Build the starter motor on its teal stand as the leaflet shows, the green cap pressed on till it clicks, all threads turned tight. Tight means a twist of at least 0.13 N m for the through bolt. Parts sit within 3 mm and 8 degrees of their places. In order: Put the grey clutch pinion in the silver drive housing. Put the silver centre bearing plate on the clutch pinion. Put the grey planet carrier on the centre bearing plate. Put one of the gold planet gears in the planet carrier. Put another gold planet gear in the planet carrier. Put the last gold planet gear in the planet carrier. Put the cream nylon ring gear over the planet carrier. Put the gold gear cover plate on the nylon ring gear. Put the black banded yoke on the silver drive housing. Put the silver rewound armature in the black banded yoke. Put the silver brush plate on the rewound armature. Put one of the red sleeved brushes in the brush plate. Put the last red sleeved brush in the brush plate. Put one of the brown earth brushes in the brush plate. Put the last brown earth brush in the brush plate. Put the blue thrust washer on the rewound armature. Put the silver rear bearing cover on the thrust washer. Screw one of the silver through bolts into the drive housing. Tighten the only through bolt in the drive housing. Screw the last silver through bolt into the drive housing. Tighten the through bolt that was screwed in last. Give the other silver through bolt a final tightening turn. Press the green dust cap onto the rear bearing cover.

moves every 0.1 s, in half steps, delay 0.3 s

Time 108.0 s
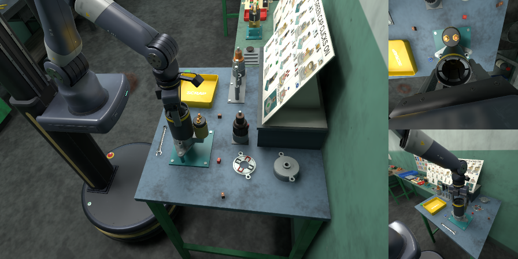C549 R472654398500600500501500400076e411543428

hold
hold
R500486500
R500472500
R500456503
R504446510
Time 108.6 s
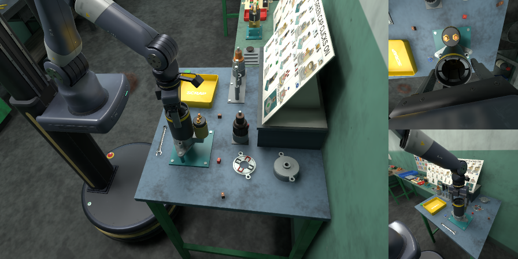C549 R472654398500600500501500400085e411544428

R518452531499502501500
R532472553499504501460
R545488571500506500460
R553498581501506499460
R554502585500506500467
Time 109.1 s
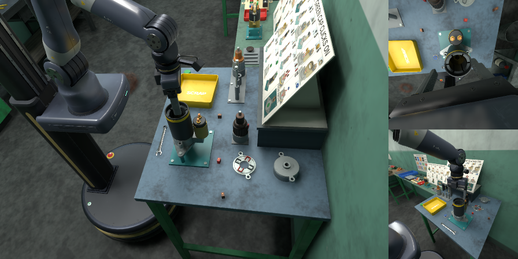C549 R475642403499600500500500400085e407541432

R554504585500506500500
R556508586501504499500
R554510585501504499500
R553510584501506499500
R553510584500506497500
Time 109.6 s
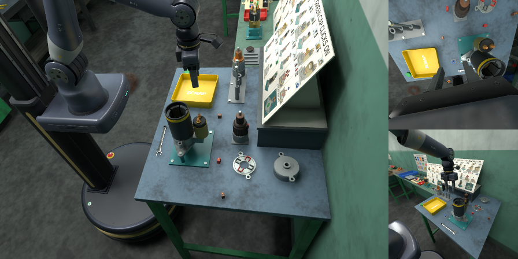C549 R490642426499600499495499400043e415544438

R556512584500506497500
R554512585501506499500
R553512584
R554510585500504500500
R556510586500506500500
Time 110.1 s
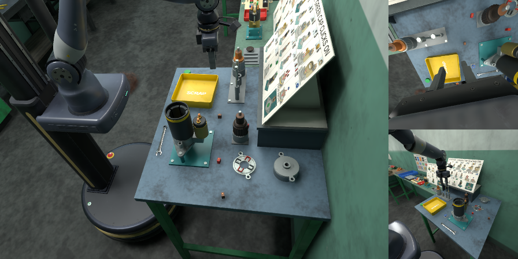C549 R505646450500600499489499401041e427550446

R554512585501506499500
R554512585501506499500
R553510581501506499500
R548514577501504499500
R541520564501504499500
